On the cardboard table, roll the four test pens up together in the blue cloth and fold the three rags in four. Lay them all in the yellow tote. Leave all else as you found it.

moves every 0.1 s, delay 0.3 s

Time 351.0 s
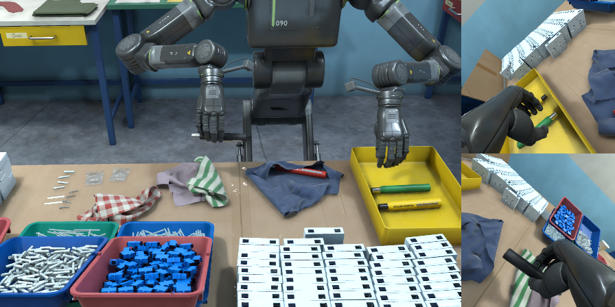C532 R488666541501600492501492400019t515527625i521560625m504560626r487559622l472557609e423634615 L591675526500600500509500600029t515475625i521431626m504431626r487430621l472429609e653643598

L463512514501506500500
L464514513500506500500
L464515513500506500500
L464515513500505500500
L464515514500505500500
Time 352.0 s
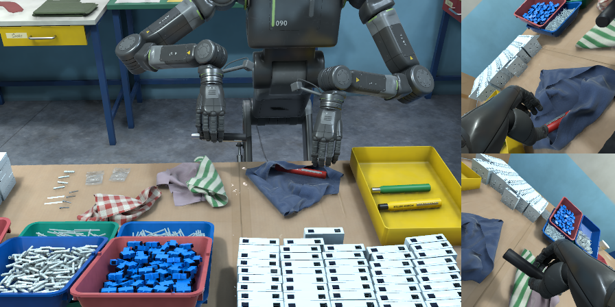C532 R488666541501600492501492400019t515527625i521560625m504560626r487559622l472557609e423634615 L554685540500600500529500596029t515475625i521431626m504431626r487430621l472429609e632654593

hold
L500505500500499500500r500501500
L500510499
L500513499500499499500
L501512499
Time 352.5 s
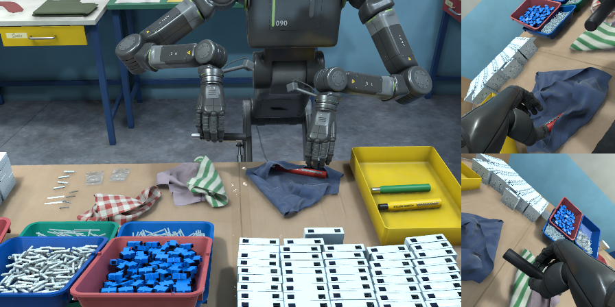C532 R488666541501600492501492400019t515527625i521560625m504560626r487559622l472557609e423634615 L554685540500600500530500596029t515475625i521431626m504431626r487430621l472429609e632654593

L501510502500499500500
L502507504
L502505505
L502505504
L501506503
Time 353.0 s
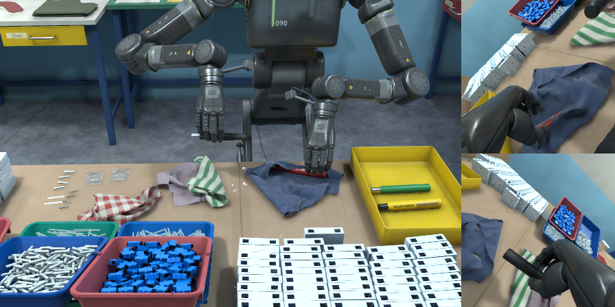C532 R488666541501600492501492400019t515527625i521560625m504560626r487559622l472557609e423634615 L554692540500600500528499596029t515475625i521431626m504431626r487431621l472429609e632656595

L501507502
L501507502
L501507501
L501504501
hold
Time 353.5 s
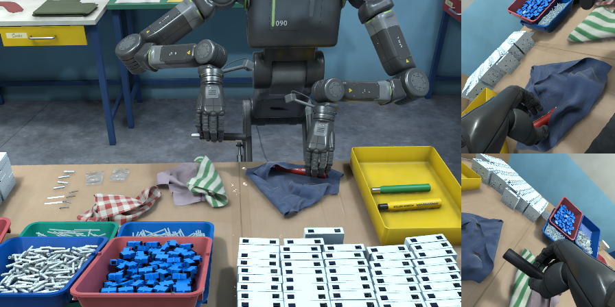C532 R488666541501600492501492400019t515527625i521560625m504560626r487559622l472557609e423634615 L554695541500600500528500596029t515475625i521431626m504431626r487431621l472429609e632657597

hold
hold
Lt500495500i500506500m500505500r500504500l500505500
Lt500494500m500506500
Li500507500m500506500r500504500l500505500
Lt500495500i500507500m500506500r500504500l500505500
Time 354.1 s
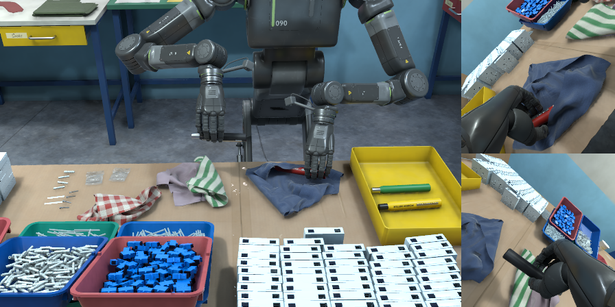C532 R488666541501600492501492400019t515527625i521560625m504560626r487559622l472557609e423634615 L554697542500600500528500596027t515474625i521433626m504432626r487432621l472430609e632658598

Lt500497499i500504499m500503499r500506500l500507500
Lt501488497i499508498m500505498r500509500l500508500
Lt502480494i499511496m500507497l500507500
Lt502477493i499512496m501507497r500503499
Lt501477493r501504499
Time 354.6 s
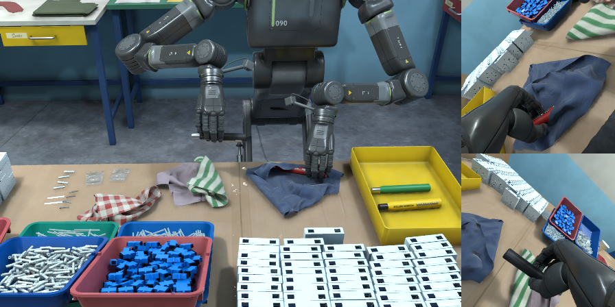C532 R488666541501600492501492400019t515527625i521560625m504560626r487559622l472557609e423634615 L554697542500600500528500596018t516472625i521439626m504439626r487441622l472441609e632658598

hold
Lr501503499
Lr500504499
hold
Ri500491497m499497498r501497499
hold
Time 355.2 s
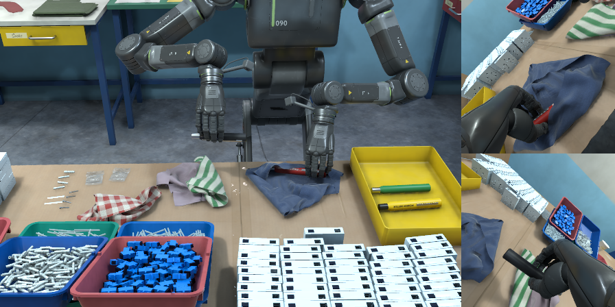C532 R488666541501600492501492400019t515527625i521560625m504560626r487559622l472557609e423634615 L554697542500600500528500596017t517471625i521439626m504440625r488442622l472444609e632658598

hold
L503498498
Rm501498500r500498499 L506495496
L509493494499500501500
L509492494
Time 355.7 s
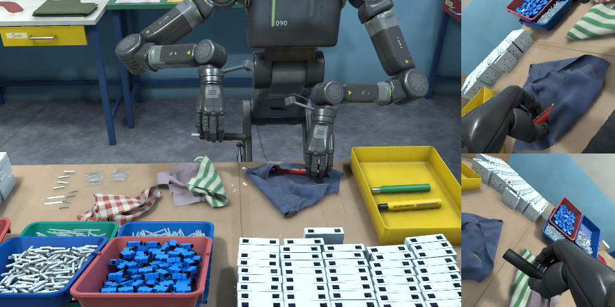C532 R488666541501600492501492400019t515526625i521560625m503560625r488559622l472557609e423634615 L554696541501600500528500596017t517471625i521439626m504440625r487442622l472444609e632658598

L508490494
L507488493
L508486493500499500500
L508484493500498500500
L508481493500497500500
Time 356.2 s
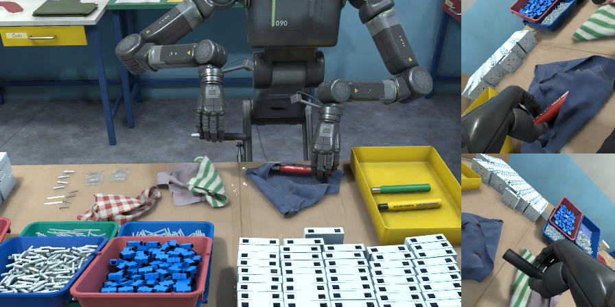C532 R488666541501600492501492400019t515527625i521560625m504560626r488559622l472557609e423634615 L558692538500600499528501596017t517471625i521439626m504440625r487443622l472444609e635655596

L508481494500497500500
L510480495500496500500e505491493
L513480497500496500500
L516477498500495500500
L518478501500495500500
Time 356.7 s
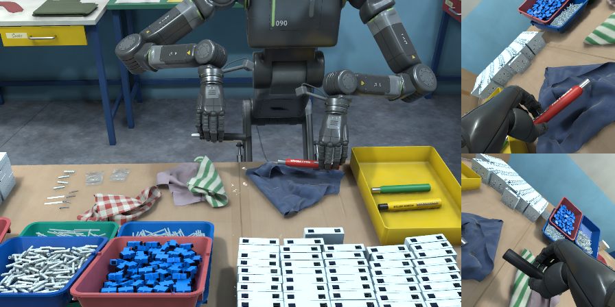C532 R488666541501600492501492400019t515527625i521560625m504560626r488559622l472557609e423634615 L562683534500600499522501597017t517471625i521439626m504440625r487443622l472444609e637652593

L513484501500496500500
hold
hold
hold
L501499501
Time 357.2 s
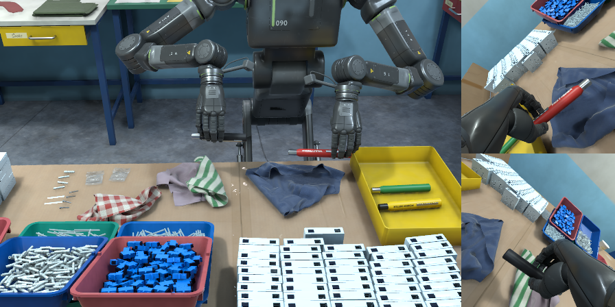C532 R488666541501600492501492400019t515527625i521560625m504560626r488559622l472557609e423634615 L568676534500600499516501599017t517471625i521439626m504440625r487443622l472444609e640649592

L502499501
L514498501500499501500
L529497502500497501500
L539496503500496501500
L541496504500497500500
L541497504501497500500
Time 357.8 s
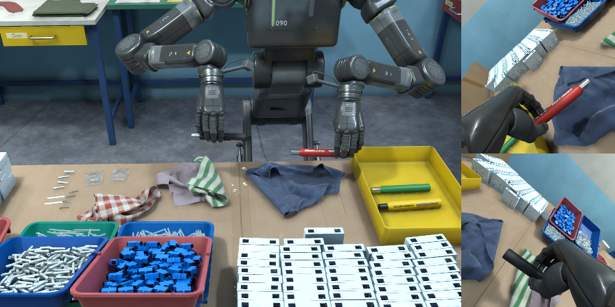C532 R488666541501600492501492400019t515527625i521560625m504560626r488559622l472557609e423634615 L575675534500600499514501599017t517471625i521439626m504440625r487443622l472444609e644648595

L541496503501496500500e530484519
L540497503500496500500
L540497502500497500500
L537501502500497500500
L536505502500496500500
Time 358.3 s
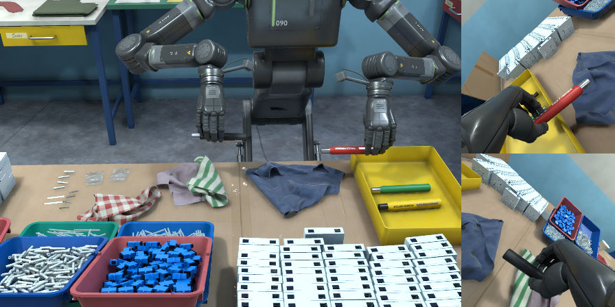C532 R488666541501600492501492400019t515527625i521560625m504560626r488559622l472557609e423635615 L594674536500600500508500600017t517471625i521439626m504440625r487443622l472444609e660641605

Rt501514496m500497498 L533509502500496500500
L533511501500496500500
L531513501500497500500
L528512501500497500500
L520512501
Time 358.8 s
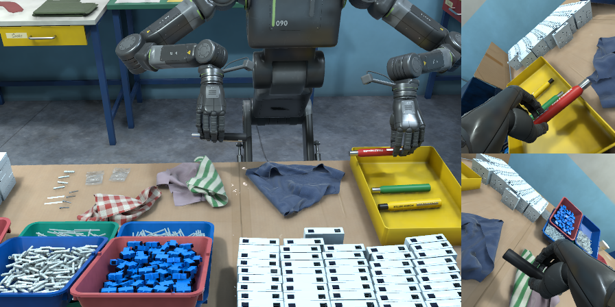C532 R488666541501600492501492400019t516526624i521560625m504560625r488559622l472557609e423634615 L612677536500600500502500600017t517471625i521439626m504440625r487443622l472444609e670634616

L511513501500499500500
L504514500
L500514500
L499515500
L500515501
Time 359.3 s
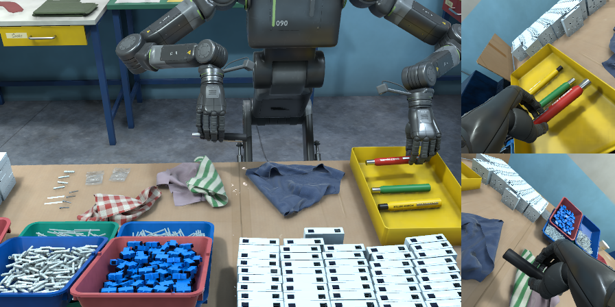C532 R488666541501600492501492400019t516527624i521560625m504560625r488559621l472557609e423634615 L621684536500600500499500600017t517471625i521439626m504440625r487443622l472444609e672632621

L500513500
L499513500
L499514500e498503500
L500514501
L500509500
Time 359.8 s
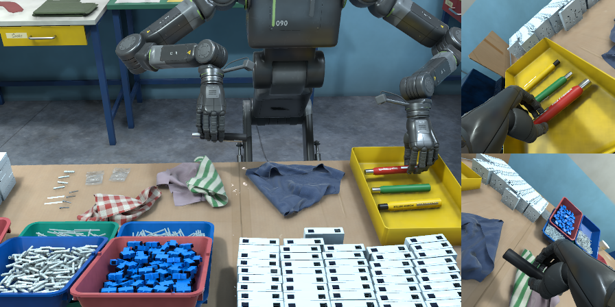C532 R488666541501600492501492400019t516526624i521560625m504560625r488559621l472557609e423634615 L621692536500600500499500600017t517471625i521439626m504440625r487443622l472444609e671636622

hold
hold
hold
L500499500500500500500
hold
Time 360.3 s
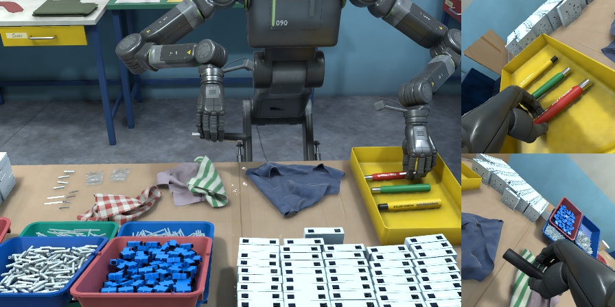C532 R488666541501600492501492400019t516527624i521560625m504560625r488559621l472557609e423634615 L621695536500600500499500600017t517471625i521439626m504440625r487443622l472444609e670636622

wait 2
Lt500479493
L500500500t500490497i500506498m500503499r500502499
Lt500501500i500499500m500499500r500499500
Rt499514497r500499500 Ll500499500
Lt500501500i500498500m500498500r500498500l500498500
Lt500502500i500498500m500498500r500497500l500497500
Lt500503500i500497500m500496500r500496500l500496500
Lt499505500i500493500m500494500r500490500l500490500
Lt498502499i500495499l500491500
Lt498500499l500491500
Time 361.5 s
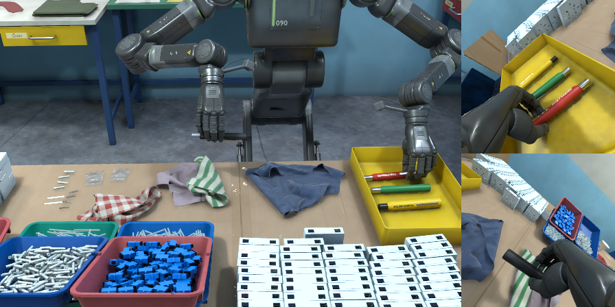C532 R488666541501600492501492400019t515526625i521560625m504560625r488559622l472557609e423634615 L621696536500600500499500600024t517474625i521436626m504437625r487439622l472441609e670636622

Rm500498500r500497499 Ll500494500
Lm500499500
Lt500499500r501500500
Li500501500
hold
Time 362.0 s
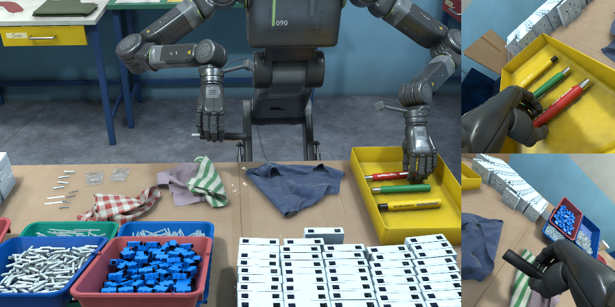C532 R488666541501600492501492400019t515526625i521560625m504560626r487559622l472557609e423634615 L621696536500600500499500600030t515476624i521431625m504431625r487431622l472429609e670636622

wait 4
L499499500
hold
hold
L500498500t500501500i500499500m500499500r500499500
Rt501515497m500498499 L500489500t500506500i500494500m500495500r500494500l501495500
L500479500
L500472500
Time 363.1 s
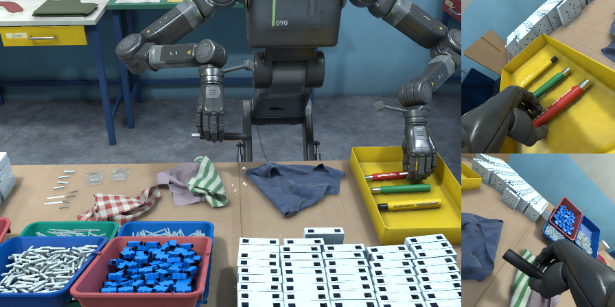C532 R488666541501600492501492400019t515526625i521560625m504560626r487559622l472557609e423634615 L621695536500600500499500600029t515475624i521431625m504431625r488431622l472428609e670636622

L499471500m500498500l500498500
L495473500t500501500i500499500m500498500l500498500
L489476501501501500500
L478482502501503500500
L467488502500505500500
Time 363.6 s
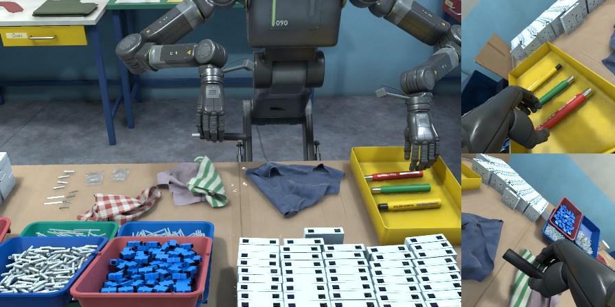C532 R488666541501600492501492400019t515527625i521560625m504560626r487559622l472557609e423634615 L620682536500600500499500600041t515481624i521425625m504425625r488425622l473423609e672632620

L461491503500507500500
L461491503500507500500
L460491504500507500500
L460492504500506500500
L460495504500507500500
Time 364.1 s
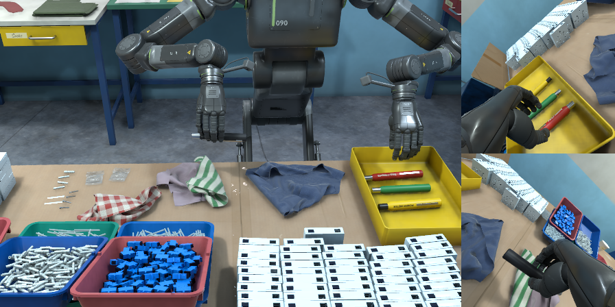C532 R488666541501600492501492400019t515527625i521560625m504560626r487559622l472557609e423634615 L605676538500600500508500600042t515481624i521425625m504424625r488425622l473422609e667637613

L461498504500507500500e480511481
L461504506500507500500e479512483
L461507506500507501500
L462510506500507501500
L462509506500507500500
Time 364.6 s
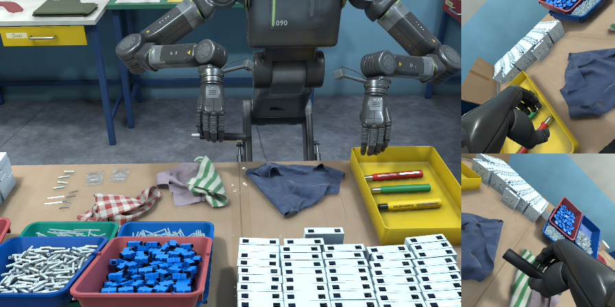C532 R488666541501600492501492400019t515527625i521560625m504560626r487559622l472557609e423634615 L582676541500600500521500598042t515481624i521425625m504424625r488425622l473422609e656644603

L462509506500507500500
L464509506500506500500
L477506504500504500500
hold
L500499500
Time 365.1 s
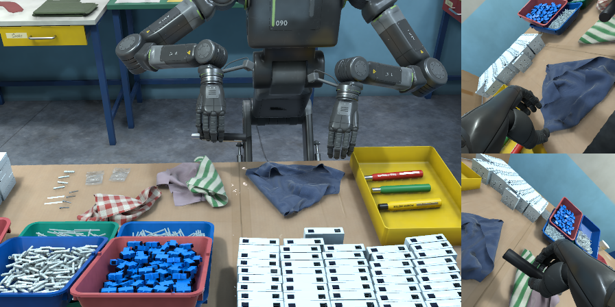C532 R488666541501600492501492400019t515527625i521560625m504560626r487559622l472557609e423634615 L565680543500600501531500595042t515481624i521425625m504424625r488425622l473422609e642651597

hold
hold
L501499500
hold
L502499500
hold
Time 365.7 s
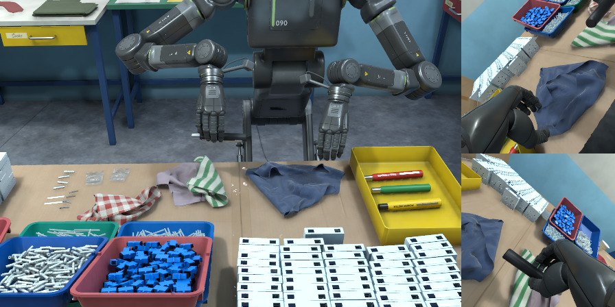C532 R488666541501600492501492400019t515527625i521560625m504560626r487559622l472557609e423634615 L562681544500600501533499595042t515481624i521425625m504424625r488425622l473422609e641652597

hold
hold
L500508503t500506500i500494500m500495500r500494500l500495500
L499517506m500494500l500494500
Rt500515496 L499522508
L499521507499501501500
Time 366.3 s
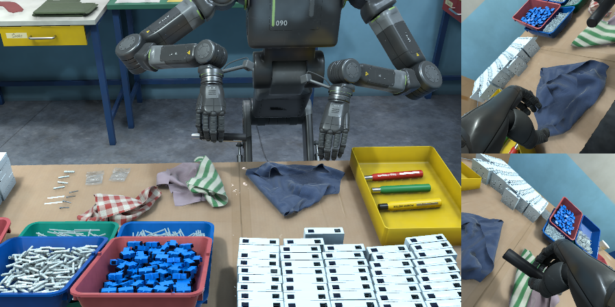C532 R488666541501600492501492400019t515527625i521560625m504560626r487559622l472557609e423634615 L563681544500600500533500595042t515481624i521425625m504424625r488425622l473422609e641652597

L499518505t500501500r500499500
L500515503e502502505
L501512501
L501511500
L500511500
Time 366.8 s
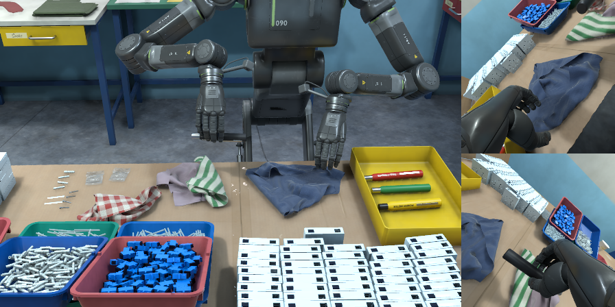C532 R488666541501600492501492400019t515527625i521560625m504560626r487559622l472557609e423634615 L562692547499600500534501594054t515487624i521419625m504418625r488419622l473416609e642655602

L500510500
L501506500
hold
hold
hold
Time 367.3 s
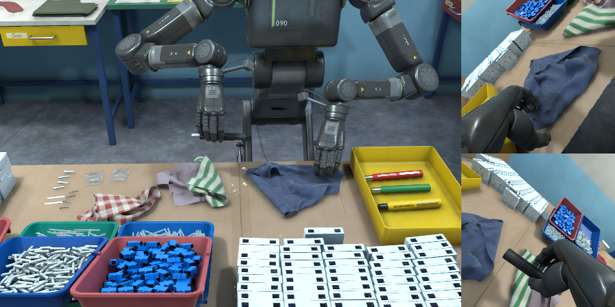C532 R488666541501600492501492400019t515527625i521560625m504560626r487559622l472557609e423634615 L562697547499600500534501594054t515487624i521419625m504418625r488418622l473416609e642656604

hold
L501501500
L501502500
hold
L500502501t500498500i500501500m500501500r500505500l500505500
Lt500492500i500504500m500502500r500506500l500506500
Lt500498500i500501500m500501500r500503500l500503500
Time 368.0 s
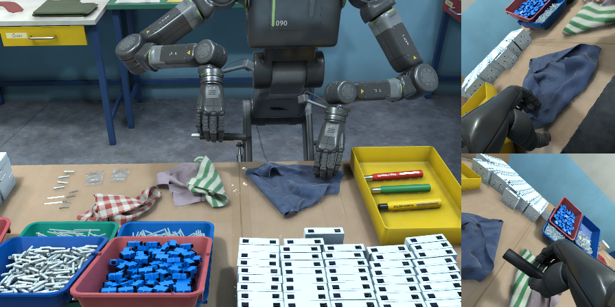C532 R488666541501600492501492400019t515527625i521560625m504560626r487559622l472557609e423634615 L562698547499600500534501594054t515487624i521419625m504419625r488418622l473416609e642657604

L501502500t501491500i500504500m500503500r500503500l500503500
Lt501487498i500506499m500504499r500503500
Lt501482497i500508499m500505499l500503500
Lt501483497i500508499m500506499r500503500l500503500
Lt500508501i500497501m500502501r500498500l500498500
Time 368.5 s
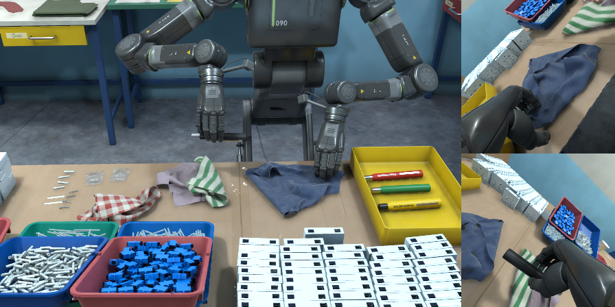C532 R488666541501600492501492400019t515527625i521560625m504560626r487559622l472557609e423634615 L562698547499600500534501594045t515482624i521424625m504421625r488425622l473423609e642657604

Lt499510502i500498501m500503501r500500499l499500500
Lt500502501i500500501m500500501r500504500l500504500
Lt500490499i500505500m500501500
Lt501483496i500508498m500502499
Lt501485496i500509498m500504499r500503500l500503500
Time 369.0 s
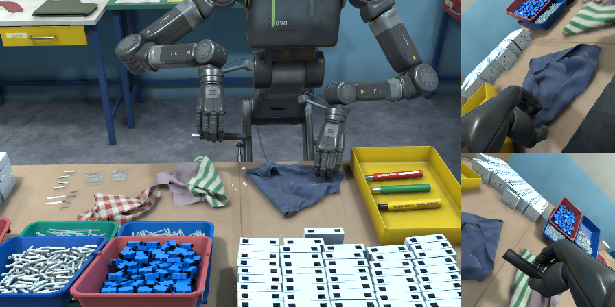C532 R488666541501600492501492400019t515527625i521560625m504560626r487559622l472557609e423634615 L562698547499600499534501594035t515477624i521428625m504426625r488427622l472425609e642657604

Lt501493499i500506499r500503500l500503500
Lt500496500i500503500m500503500
L500502501t500497500i500503500m500504500r500503500l500503500
Lr500503500l500503500
Lt500502501i500501500r500503500l500503500
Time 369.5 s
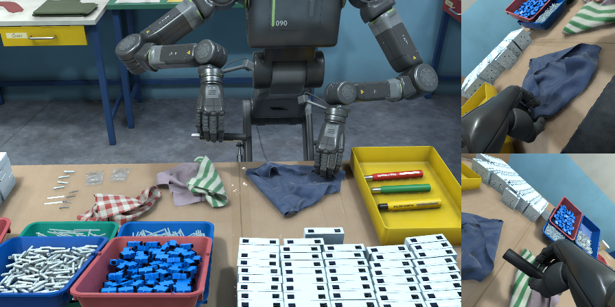C532 R488666541501600492501492400019t515527625i521560625m504560626r487559622l472557609e423634615 L562698547499600499534501594012t516460621i521437624m504429624r488433622l472431609e642657604

L501501501t500498499i500503499m500503500r500503500l500503500
Lt500497499
L501502501t500495498i500503499
Lt500496499i500502500m500502500l500501500
Lr500501500
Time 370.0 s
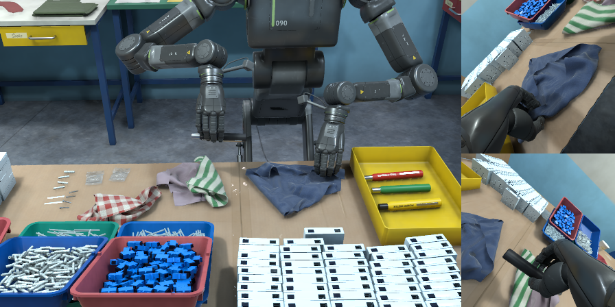C532 R488666541501600492501492400019t515527625i521560625m504560626r487559622l472557609e423634615 L562698547499600499534501594005t516457620i521441623m504434623r488437622l472435609e642657604

Li500503500l500501500
Lt500496499m500502500r500501500l500501500
Rt499515496i500490497 Li500503499r500501500l500501500
Li500504499m500502500r500502500l500502500
L501501501t500495498
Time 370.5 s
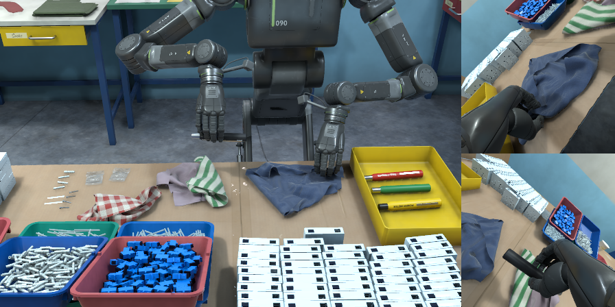C532 R488666541501600492501492400019t515527625i521560625m504560626r487559622l472557609e423634615 L562698547499600499533501594003t516456620i521441624m504436624r488438622l472436609e642657604

hold
Lm500502500
Lr500501500l500501500
L501502501i499505499
hold
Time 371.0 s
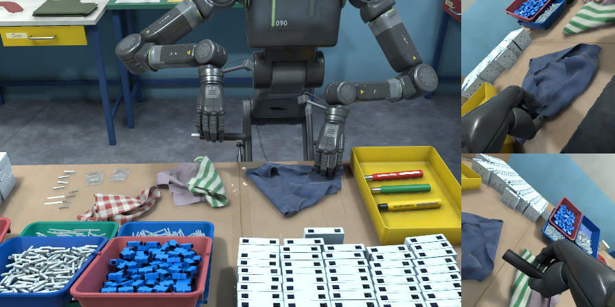C532 R488666541501600492501492400019t515527625i522560625m504560626r487559622l472557609e423634615 L562698547499600499534501594000t515455621i521442624m504438624r488441622l472439609e642657604

hold
Lt501495499m500501500
L501502500r500501500l500501500
Li500505499
Lt501494498i500506499m500502500
Li500506498r500501500l500501500
Lt501493498i500507498
L501502501t501492497m500502499r500502500l500501500
L501499500500500500500
L500495499l500501500
L500489498500499500500
L500483498
L501480498499498500500
L501479498
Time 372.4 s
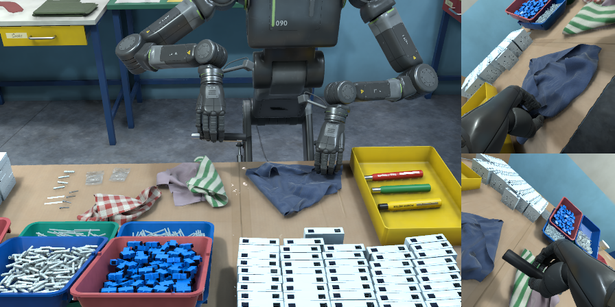C532 R488666541501600492501492400019t515527625i522560625m504560626r487559622l472557609e423634615 L562696546499600499533501594000t516455621i521442625m504440624r488444622l472442609e641657604

L500479498499499500500
L500479498499499500500m500501500
L500480497499499500500
L500480497499499500500
L501481498499499500500t501492497i499508497m500501500
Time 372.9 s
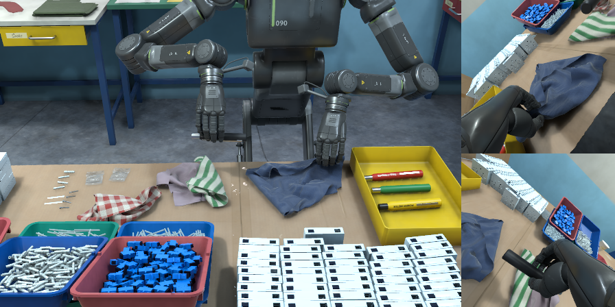C532 R488666541501600492501492400019t515527625i522560625m504560626r487559622l472557609e423634615 L562686545499600498531503595000t516455621i521442625m504441624r488444622l472442609e641655601

L501485499
Ll500501500
hold
Rt501515495i499490496 Lr500501500
hold
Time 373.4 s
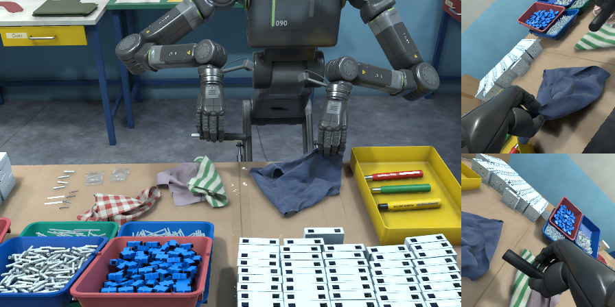C532 R488666541501600492501492400019t515527625i522560625m504560626r487559622l472557609e423634615 L562679544499600496529504596000t516455621i521441625m504441624r488444622l472442609e640654597

hold
R501499500 L503484496499500504500
R501499499 L505468491499499508500e510489493
R501498499499500501500 L507459488499499510500
R501498499 L507460488500499510500
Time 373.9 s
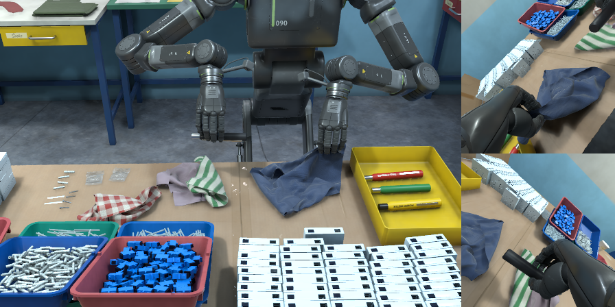C532 R488666541501600492501492400019t515526624i521560625m504560626r487559622l472557609e423635615 L562679544499600496529504595000t516454621i521441625m504441624r488445622l472443609e640653597

R501498499 L506461489500499511500
R501499498 L506461489500499511500
L506460489500499510500
R501499499 L506461489500499510500
R501498499 L507461488500499510500
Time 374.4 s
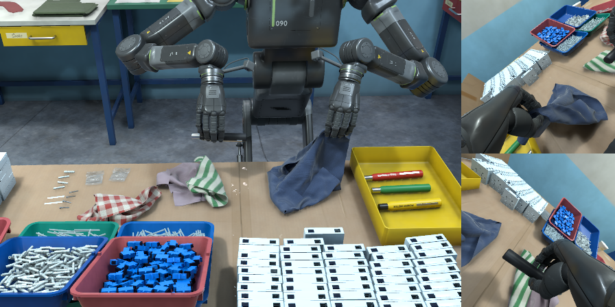C532 R488666540500600491501491400019t515526624i521560625m504560626r487559622l472557609e424635614 L564657537479598495526510596000t516454621i521441625m504441624r488445622l472443609e645647593

R502498497 L508462489500499510500
R504499494 L511462488500500511500
R507500491 L514464487500500511500
R510500488501500500500 L517465486500500511500
R511500487 L518465486501500511500
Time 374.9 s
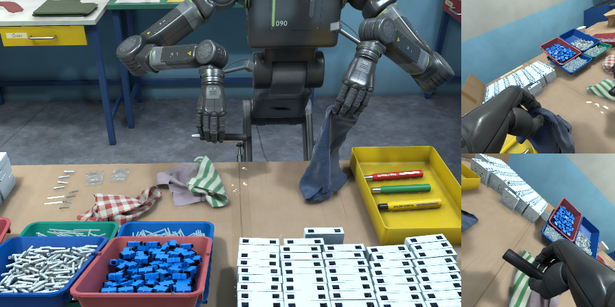C532 R488665539500600491501491400019t515526624i521560625m504560626r487559622l472557609e425636612 L566639532464593495523514596000t516454621i521441625m504441624r488445622l472443609e646641589

R512500487501499500500 L518465486501500511500
R511500487 L518465486501499511500
R510500487501500500500 L517465486501499511500
R511500487 L517465487501500511500
R512500487 L516467488500500511500
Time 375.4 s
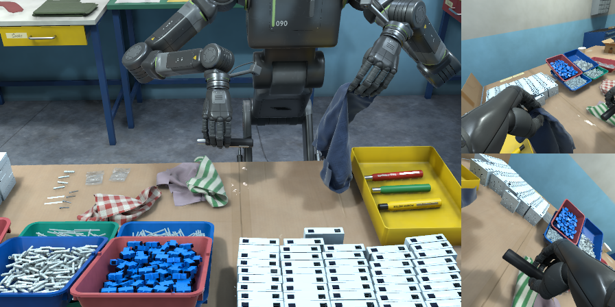C532 R494666532500600493502493400019t515526624i521560625m504560626r487559622l472557609e431640605 L575619523445584497519516597000t516454621i521441625m504441624r488445622l472443609e649636587

R514502487501500500500 L515470489500500510500
R521506486 L511478492501500507500
R529510484501500500500 L507486496
R533513483 L504492499500500501500
R533513482501500500500 L504493499
